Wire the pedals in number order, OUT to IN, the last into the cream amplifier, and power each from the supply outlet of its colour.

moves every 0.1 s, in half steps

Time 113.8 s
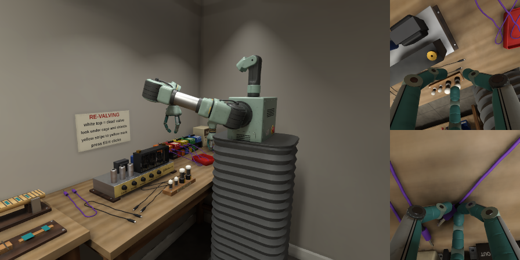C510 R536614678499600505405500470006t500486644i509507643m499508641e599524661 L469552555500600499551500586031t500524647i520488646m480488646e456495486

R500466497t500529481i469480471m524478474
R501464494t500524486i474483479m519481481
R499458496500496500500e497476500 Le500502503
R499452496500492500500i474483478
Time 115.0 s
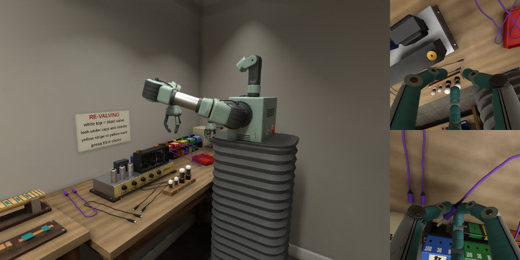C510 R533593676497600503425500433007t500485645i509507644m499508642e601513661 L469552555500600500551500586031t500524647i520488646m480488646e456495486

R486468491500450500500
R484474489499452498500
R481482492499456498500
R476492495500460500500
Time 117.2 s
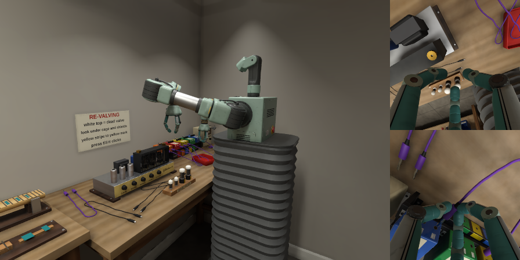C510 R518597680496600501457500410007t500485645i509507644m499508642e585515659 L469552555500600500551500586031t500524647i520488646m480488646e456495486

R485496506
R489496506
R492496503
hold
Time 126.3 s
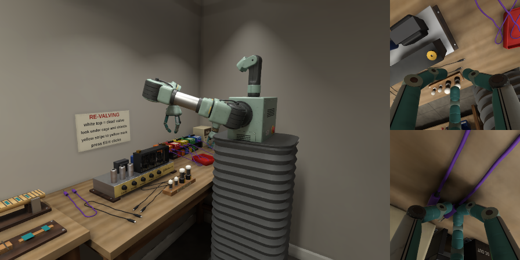C510 R536615699479597512450500413006t500486644i508507642m497508642e604526661 L469552555500600500551500586031t500524647i520488646m480488646e456495486

R501474494e500486500
R502468496t500529481i471481473m525479472e500482500
R502464496t500524486i476484480m520482480
R502456496
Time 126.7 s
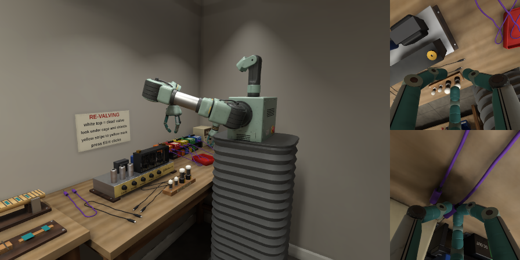C510 R536610699479597512450500413006t500486645i508507643m497508642e605524661 L469552555500600500551500586031t500524647i520488646m480488646e456495485

R501444494
R501426492500498500500
R500412483
R500410467500494500500
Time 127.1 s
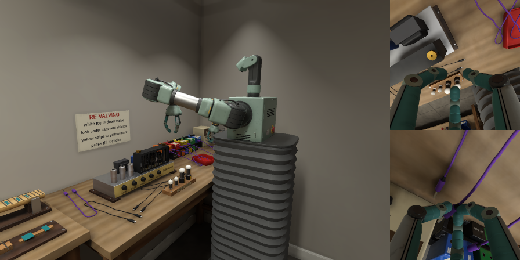C510 R536599698479597512451500413006t500486645i508507643m497508642e608519661 L469552555500600500551500586031t500524647i520488646m480488646e456495485

R500420450500492500500
R497442442500492500500
R492466443500492500500
R485492454500492500500
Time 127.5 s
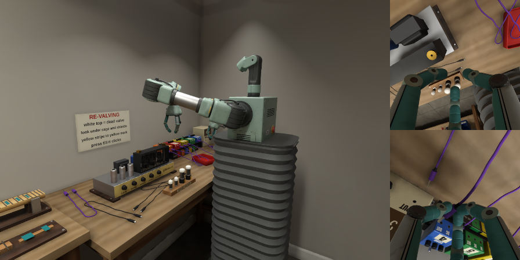C510 R535591689478597511455500411006t500486645i508507643m497508642e613515660 L470552555500600500551500586031t500524647i520488646m480488646e456495485

R480512470
R476526488
R476528501500498500500
R479524506
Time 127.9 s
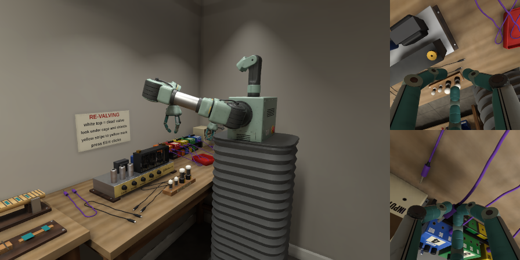C510 R531595687478597510457500410006t500486645i508507643m497508642e609516661 L469552555500600500551500586031t500524647i520488646m480488646e456495486

R486516505
hold
hold
hold
R500496497
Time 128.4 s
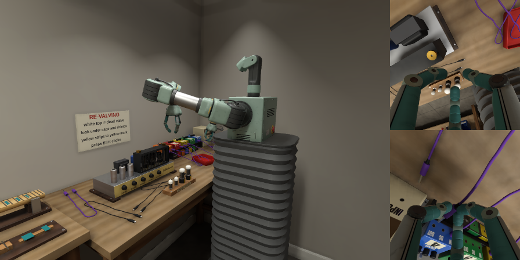C510 R530597688478597510457500410006t500486645i508507643m497508642e607517661 L470552555500600500551500586031t500524647i520488646m480488646e456495485

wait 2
R496496501
R491496504499500498500
R483496508499498496500e458496501
R478496511498498494500e450492500
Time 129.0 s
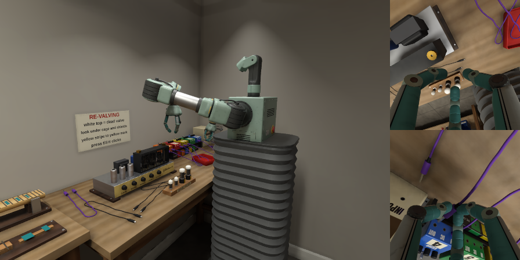C510 R529597689479597510457500410006t500486645i508507643m497508642e605517661 L470552555500600500551500586031t500524647i520488646m480488646e456495485

R476496511
R478496511
R482498509
R486496508
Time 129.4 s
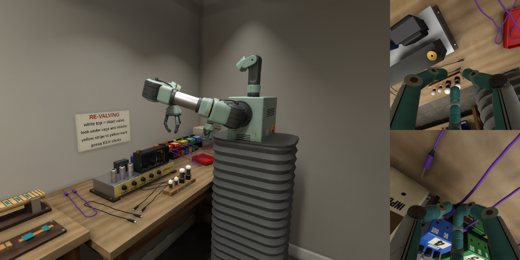C510 R525597692481598509458500409006t500486645i508507643m497508642e599516661 L469552555500600500551500586031t500524647i520488646m480488646e456495485

R489496506
R492496503
hold
Rt500528482i473481475m524480475
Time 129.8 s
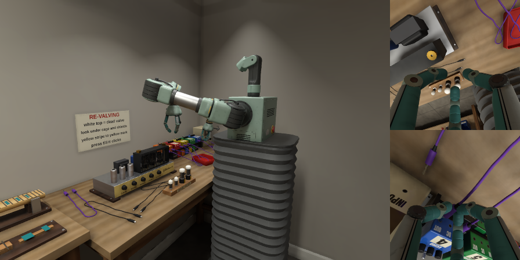C510 R523597693481598509458500409006t500486645i508507643m497508642e597516661 L469552555500600500551500586031t500524647i520488646m480488646e456495485

R500496497500500500500t500525485i476483480m521482480
R500496497
Rm521481479
hold
R499496498
R494496502
